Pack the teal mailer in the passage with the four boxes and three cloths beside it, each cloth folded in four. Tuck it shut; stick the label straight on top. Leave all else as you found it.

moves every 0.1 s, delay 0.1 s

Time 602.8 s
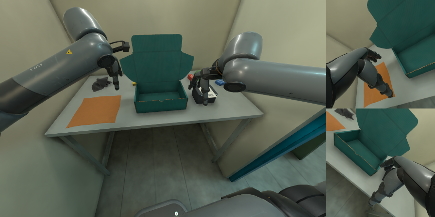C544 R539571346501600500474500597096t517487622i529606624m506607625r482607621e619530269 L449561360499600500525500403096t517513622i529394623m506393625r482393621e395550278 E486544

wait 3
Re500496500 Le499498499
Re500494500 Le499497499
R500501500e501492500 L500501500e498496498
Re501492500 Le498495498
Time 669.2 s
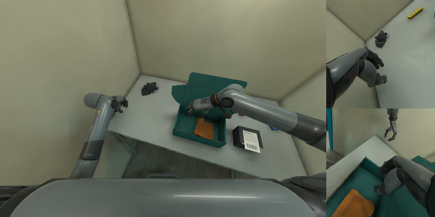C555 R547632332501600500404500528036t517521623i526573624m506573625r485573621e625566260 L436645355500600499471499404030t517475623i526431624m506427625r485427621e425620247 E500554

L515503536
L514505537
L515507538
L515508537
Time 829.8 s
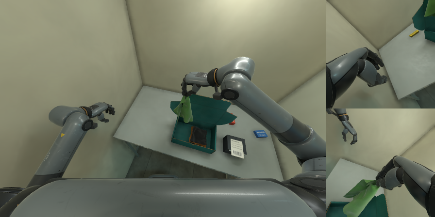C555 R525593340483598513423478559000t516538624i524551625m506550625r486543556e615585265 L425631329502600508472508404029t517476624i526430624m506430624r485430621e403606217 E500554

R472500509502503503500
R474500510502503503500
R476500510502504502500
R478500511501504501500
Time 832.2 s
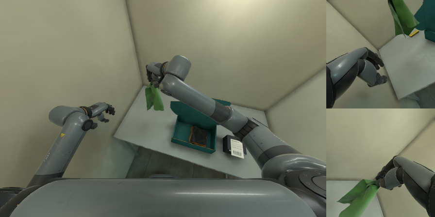C555 R485593363479594527442466574000t516538624i524551625m506550625r486543556e581595292 L425631329502600508472509404029t517476624i526430624m506430624r485430621e403606217 E500554

hold
hold
hold
hold
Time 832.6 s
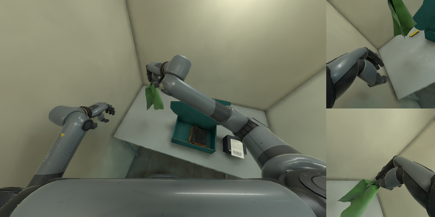C555 R485593363479594527442466574000t516538624i524551625m506550625r486543556e582595292 L425632329502600508472509404029t517476624i526430624m506430624r485430621e403606217 E500554

hold
hold
R500501500 L500501500
R501504500e499505500 L500504500e500504500
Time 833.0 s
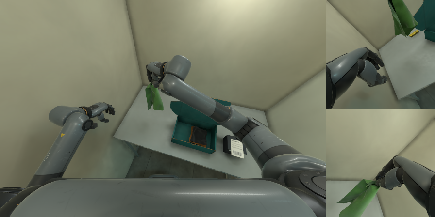C555 R485593363479594527442466574000t516538624i524551625m506550625r486543556e582595292 L425632329502600508472509404029t517476624i526430624m506430624r485430621e403606217 E500554

R501510500e499511500 L500510500e500511500
R500517500e500517501 L500517500e500517500
R499522500e500521500 L500522500e501521499
R500527500e500523498 L500527500e501522498
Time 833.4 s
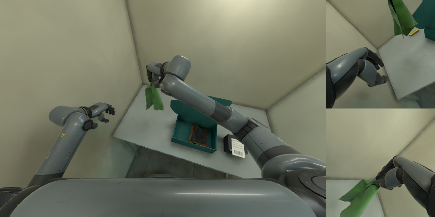C555 R485593363479594527442466574000t516538624i524551625m506550625r486543556e581595292 L425632329502600508472509404029t517476624i526430624m506430624r485430621e403606217 E500554

R500524500e500522499 L500525500e501521499
R500521500e500521500 L500521500e500521500
R500519500e500520501 L500519500e500521500
R500520500e500521500 L500519500e500521500
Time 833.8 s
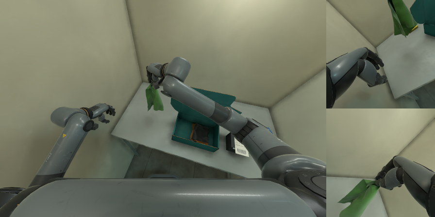C555 R485595363479594527442466574000t516538624i524551625m506550625r486543556e582595292 L425633329502600508472508404029t517476624i526430624m506430624r485430621e403606217 E500554

R500520500e500521500 L500520500e500520500
R500520500e500520500 L501520500e500520500
R500520499e500520500 L501520500e500520500
R501520499e500520500 L500520500e500520500
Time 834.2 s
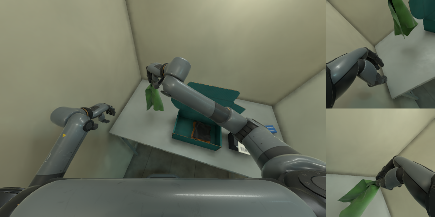C555 R485595363479594527442466574000t516538624i524551625m506550625r486543556e582595292 L425633329502600508472508404029t517476624i526430624m506430624r485430621e403607217 E500554

R501520500e500520500 L500519500e500520500
R500520500e500520501 L500519499e500520500
R500519500e499520501 L500519500e500521500
R500516500e499519502 L500517500e499520501
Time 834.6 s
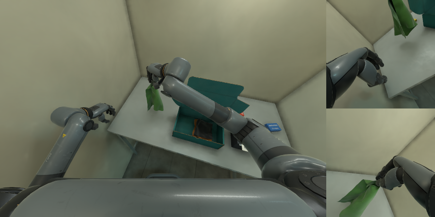C555 R485595363479594527442466574000t516538624i524551625m506550625r486543556e582595291 L425633329502600508472509404029t517476624i526430624m506430624r485430621e403607217 E500554

R500510500e499514503 L500511500e498516501
hold
hold
hold
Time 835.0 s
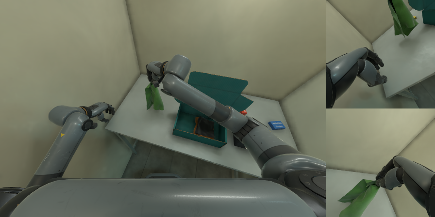C555 R485593363479594527442466574000t516538624i524551625m506550625r486543556e581595292 L425631329502600508472509404029t517476624i526430624m506430624r485430621e403606217 E500554

hold
hold
R500501500
R500501500
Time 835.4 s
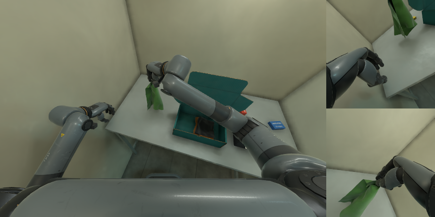C555 R485593363479594527442466574000t516538624i524551625m506550625r486543556e581595292 L425631329502600508472509404029t517476624i526430624m506430624r485430621e403606217 E500554

hold
hold
hold
hold
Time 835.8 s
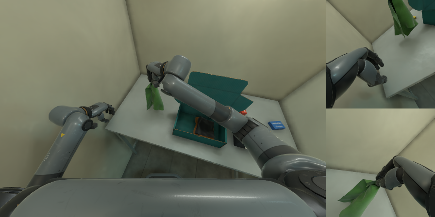C555 R485593363479594527442466574000t516538624i524551625m506550625r486543556e581595292 L425632329502600508472509404029t517476624i526430624m506430624r485430621e403606217 E500554

hold
hold
hold
hold
hold
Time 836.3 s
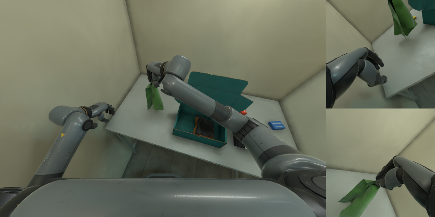C555 R485593363479594527442466574000t516538624i524551625m506550625r486543556e581595292 L425632329502600508472509404029t517476624i526430624m506430624r485430621e403606217 E500554

hold
hold
L506501502500495494500
L512503505501491489500
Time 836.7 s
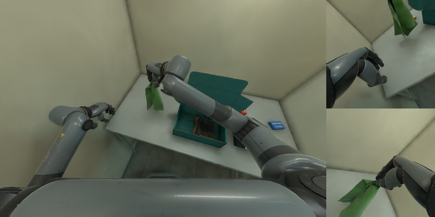C555 R485593363479594527442466574000t516538624i524551625m506550625r486543556e581595292 L425632329503600508473509404029t517476624i526430624m506430624r485430621e403606217 E500554

L514503506501489487500
L514503506501489487500t500501500i500499500m500499500r500499500
L514503505501489487500
L514504505501489488500
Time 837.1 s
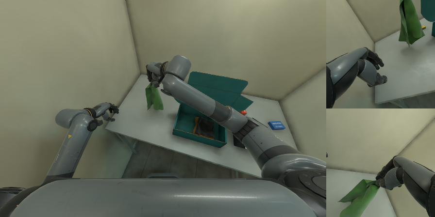C555 R485593363479594527442466574000t516538624i524551625m506550625r486543556e581595292 L432633332521597512491514401030t517476624i526430624m506429624r485429621e410611217 E500554

L514504505501488488500
L514504505502488487500t500501500
L514504505502489487500
L514504505501489488500
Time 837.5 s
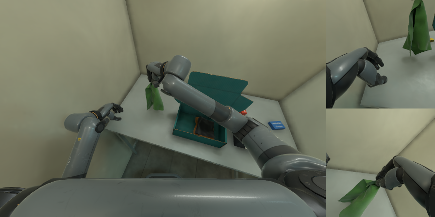C555 R485593363479594527442466574000t516538624i524551625m506550625r486543556e581595292 L438635335536591519511516402031t517477623i526429624m506429624r485429621e421616215 E500554

L514504506501489488500
L514504506501489487500i500499500m500499500r500499500e522504496
L514504505501489487500e515502495
L514504504501489487500e513501494
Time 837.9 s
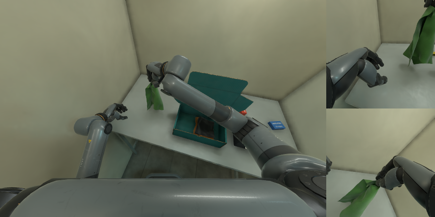C555 R485593363479594527442466574000t516538624i524551625m506550625r486543556e581595292 L445636337549583527530513405032t517478623i526429625m506428624r485429621e432619214 E500554

L514504504501489487500e514501495
L515504505501489487500t500501500e515500495
L515505505501489488500e517500496
L515505505501488488500i500499500r500499500e519500496
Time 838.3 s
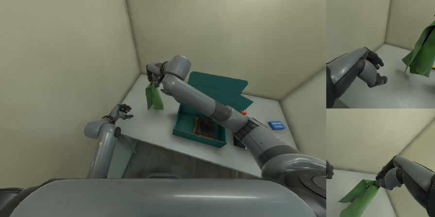C555 R485593363479594527442466574000t516538624i524551625m506550625r486543556e581595292 L452637340558572537547507412033t516478623i526428625m506428625r485428621e438619212 E500554

L515505505501488487500e521500496
L515504505501489487500e522500497
L515505505501489487500e524499498
L514505504501490488500e521498498
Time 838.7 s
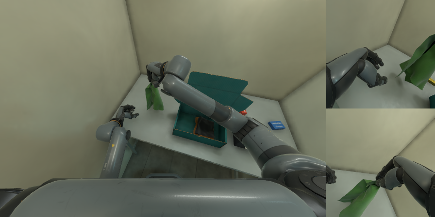C555 R485593363479594527442466574000t516538624i524551625m506550625r486543556e581595292 L458639343563560549562498422034t516478623i526427625m506428625r485427621e446619211 E500554

L509503502501494493500e499499498
Le474501499
Le461501501
L499500500e458498503
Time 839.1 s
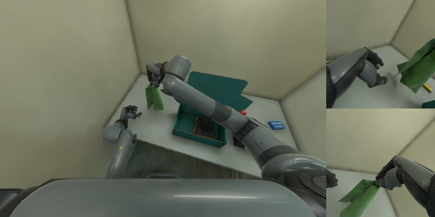C555 R485593363478594527442466574000t516538624i524551625m506550625r486543556e581595292 L461639344564554554568493427034t516478623i526427625m506428625r485427621e446619210 E500554

Le458496506
Le460494508
Le460493509
Le461491511
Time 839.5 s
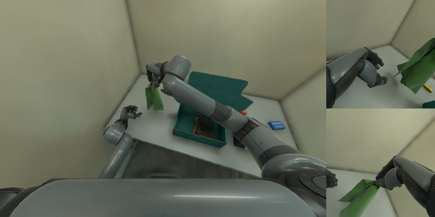C555 R485593363479594527442466574000t516538624i524551625m506550625r486543556e581595292 L462640344564554554568494427034t516478623i526427625m506428625r485427621e429617212 E500554

L502501501500498497500t500501500m500499500e474493510
L508503503500494492500e506503503
L514504504501491489500e535511495
L517504504501489488500e544511494
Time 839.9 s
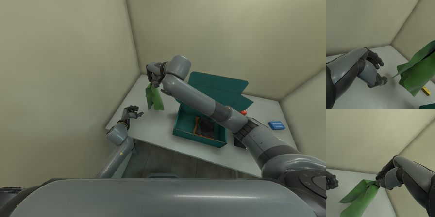C555 R485593363479594527442466574000t516538624i524551625m506550625r486543556e582595292 L464640345565549558571489431035t516479623i526427625m506427625r485427621e421616215 E500554

L515503504501490489500e536507496
L507502502
hold
hold
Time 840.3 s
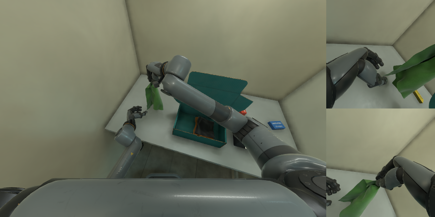C555 R485593363478594527442466574000t516538624i524551625m506550625r486543556e581595292 L468641346563541566577481439035t516479623i526427625m506427625r485427621e434619214 E500554

hold
hold
hold
hold
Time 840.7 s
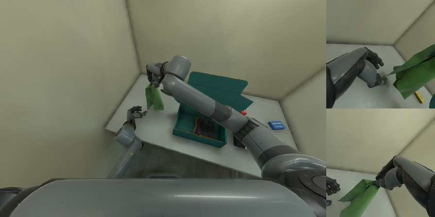C555 R485593363479594527442466574000t516538624i524551625m506550625r486543556e581595292 L468641346563541566576481438035t516479623i526427625m506427625r485427621e434619214 E500554

hold
hold
hold
hold
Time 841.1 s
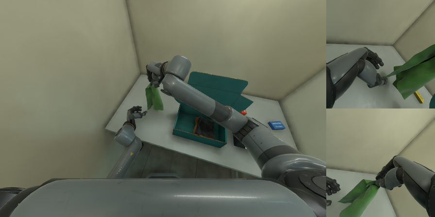C555 R485593363479594527442466574000t516538624i524551625m506550625r486543556e582595292 L468641346563541566576481438035t516479623i526427625m506427625r485427621e434619214 E500554

hold
hold
hold
hold
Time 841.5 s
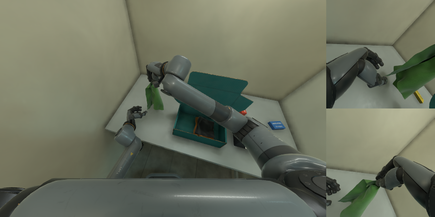C555 R485593363479594527442466574000t516538624i524551625m506550625r486543556e581595292 L468641346563541566576481438035t516479623i526427625m506427625r485427621e434619214 E500554

hold
L505502505t500499500i500501500m500502500r500501500e498502508
L510503510t501496500i500502500m500501500r500503500e496504515
L512504512t500498500m500502500r500502500e500505516
L512504512t500497500r500504500e505504515
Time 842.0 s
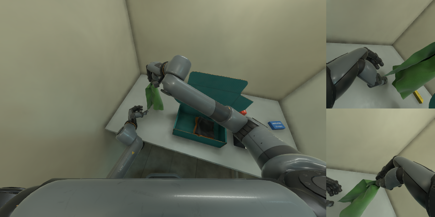C555 R485593363479594527442466574000t516538624i524551625m506550625r486543556e581595292 L470642349563541566576481438033t517478623i526428625m506428625r485428621e433620217 E500554

L513503512t500494499i500503500m500503500e502504516
L512503511t500501500i500501500m500501500r500502500e496503517
L507502507t501496500i500503500m500502500e495501511
L502501502t500501500i500501500e498500504
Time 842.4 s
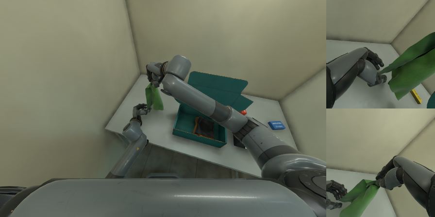C555 R485593363479594527442466574000t516538624i524551625m506550625r486543556e581595292 L476643354563541566576481438026t517473623i526431625m506430625r486432621e434621224 E500554

Lt500496500i500502500e499500500
Lt500501500i500501500m500501500
Li500500501
Li500499500
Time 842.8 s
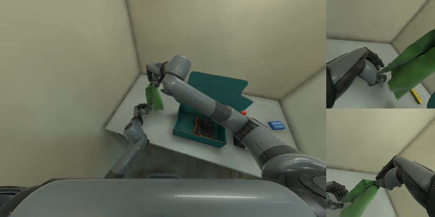C555 R485593363479594527442466574000t516538624i524551625m506550625r486543556e581595292 L476644354563541566576481438024t517473623i525433625m506432624r486432621e433621225 E500554

hold
Lt500498500i500505499m500503500r500503500
Lt500496500m500505500r500504500
Lm500505500r500505500
Lt500497500i500504500m500505500r500505500
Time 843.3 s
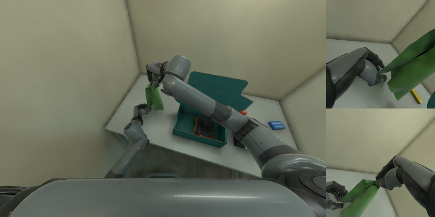C555 R485593363479594527442466574000t516538624i524551625m506550625r486543556e581595292 L476644354563541566576481438019t517472623i525436624m506435625r486435621e433621225 E500554

Lt500497500m500505500r500505500
Lt500497500i500503500m500505500r500505500
Lt500497500i500504500m500505500r500505500
Lt500496500m500505500r500505500
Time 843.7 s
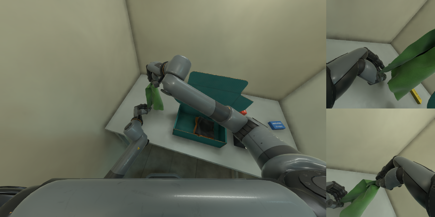C555 R485593363479594527442466574000t516538624i524551625m506550625r486543556e581595292 L476644354563541566576481438011t517468623i525440624m506441625r486441621e433621225 E500554

Li500504500m500505500r500505500
Lt500496500i500504500m500505500r500505500
Lt500496500i500504500r500504500
Lt500496500i500504500
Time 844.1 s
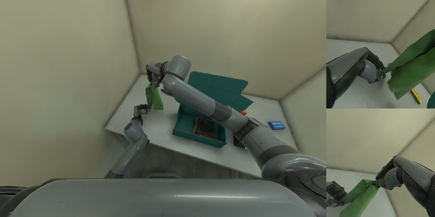C555 R485593363479594527442466574000t516538624i524551625m506550625r486543556e581595292 L476644354563541566576481438002t517464623i524444624m506447625r487447621e433621225 E500554

Lt500496500i500504500m500505500r500505500
Lt500496500i500504500
Lt500495500i500505500
Lt500494500i500505499
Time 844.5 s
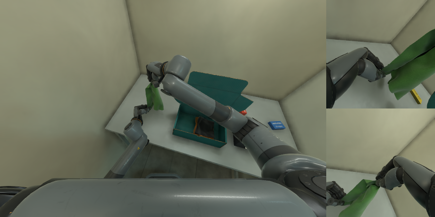C555 R485593363479594527442466574000t516538624i524551625m506550625r486543556e581595292 L476644354563541566576481438000t517462624i524447625m506450626r487452621e433621225 E500554

Lt500494498i500504499m500504498
Lt501487495i499508497m500505497
Lt502482493i499512496m500507496
Lt502481494
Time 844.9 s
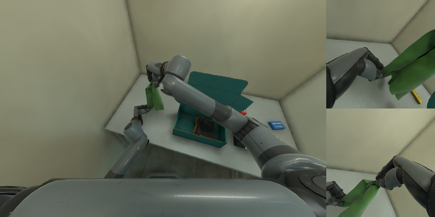C555 R485593363479594527442466574000t516538624i524551625m506550625r486543556e581595292 L476644354563541566576481438000t517462624i524448625m506451625r487452621e433621225 E500554

hold
Lt502481493
hold
hold
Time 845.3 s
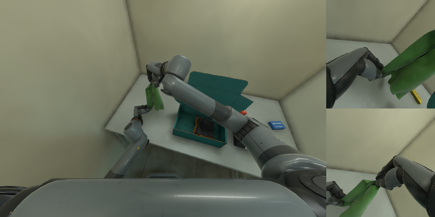C555 R485593363479594527442466574000t516538624i524551625m506550625r486543556e581595292 L476644354563541566576481438000t516462625i524448625m506451625r487452621e433621225 E500554

hold
hold
hold
hold
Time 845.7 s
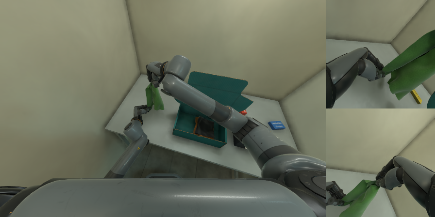C555 R485593363479594527442466574000t516538624i524551625m506550625r486543556e581595292 L476644354563541566576481438000t516462624i524449625m506451625r487452621e433621225 E500554

hold
hold
hold
hold
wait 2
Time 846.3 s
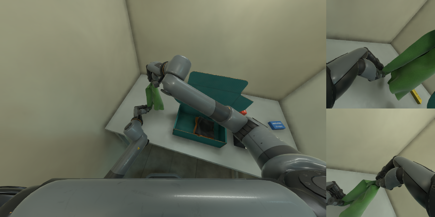C555 R485593363479594527442466574000t516538624i524551625m506550625r486543556e581595292 L476644354563541566576481438000t516462624i524449625m506451625r487452621e433621225 E500554

hold
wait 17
R500501496500499499500 L494496501499502505500
R501501493499498499500 L488492502499504510500
R501502492499497499500 L485490502499505512500
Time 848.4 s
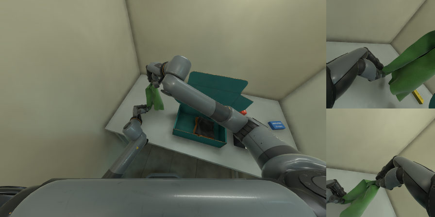C555 R485593362479594526441466573000t516538624i524551625m506550625r486543556e581595292 L474643354562544564576484437000t516462624i524449625m506451625r487452621e431621225 E500554

R500502492499497499500 L486491502499505512500
R500502492499497499500 L487491502499505512500
R501502491499497499500 L487490502499505512500
R501501491499497499500 L486491502499505512500e473490511
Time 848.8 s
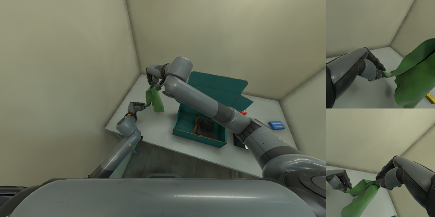C555 R486594358479595524437468571000t516538624i524551625m506550625r486543556e583595291 L468639355558556559573497432000t516462624i524449625m506451625r487452621e421619229 E500554

R501501492499497499500 L486491502499505512500e474488511
R501502493499497499500 L486491502499506512500
R500502492499497500500 L486490501499506513500
R500502491499497500500 L487490501499505513500
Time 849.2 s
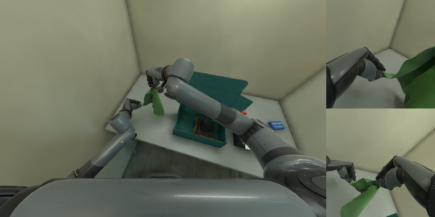C555 R486595355480595522434470568000t516538624i524551625m506550625r486543556e585595290 L462636356551567554566508426000t516462624i524449625m506451625r487452621e410614234 E500554

R501501492499497499500 L489490500499504511500
R501501496 L494493500499503507500
R500500499
hold
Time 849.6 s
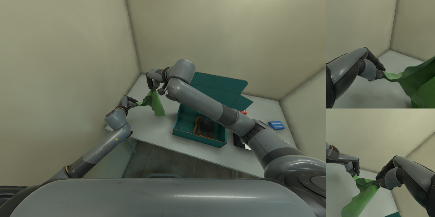C555 R486596352480596521431471566000t516538624i524551625m506550625r486543556e586595290 L458633356545574550561516422000t516462624i524449625m506451625r487452621e403610237 E500554

L500500500
hold
hold
hold
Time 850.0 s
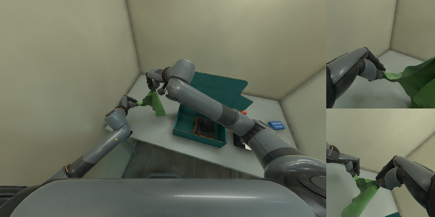C555 R486596352480596520431471567000t516538624i524551625m506550625r486543556e586595290 L457633356545574550561516422000t516462624i524449625m506451625r487452621e403610237 E500554

R499499499
hold
hold
hold
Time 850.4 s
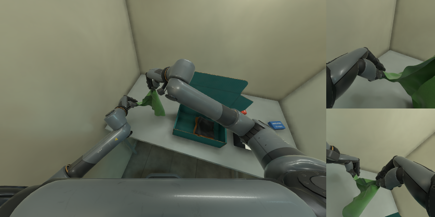C555 R486596352480596520431471567000t516538624i524551625m506550625r486543556e586595290 L457633356545574550561516422000t516462624i524449625m506451625r487452621e403610237 E500554

hold
hold
Le508506495
Le521514489
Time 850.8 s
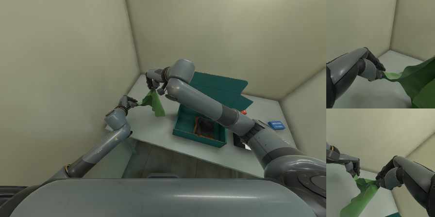C555 R486596352480596520431471567000t516538624i524551625m506550625r486543556e586595290 L457633356545574550561516422000t516462624i524449625m506451625r487452621e403610237 E500554

R501500500 Le530518485
Le534518486
Le536516487
L500500500501500500500e537514488
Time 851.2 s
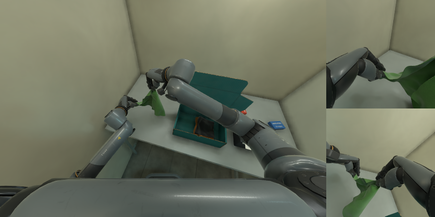C555 R486596352480596520431471567000t516538624i524551625m506550625r486543556e586595290 L457633356545574549561515422000t516462624i524449625m506451625r487452621e414616232 E500554

Le538512489
L499500500e532508492
Le518504497
hold
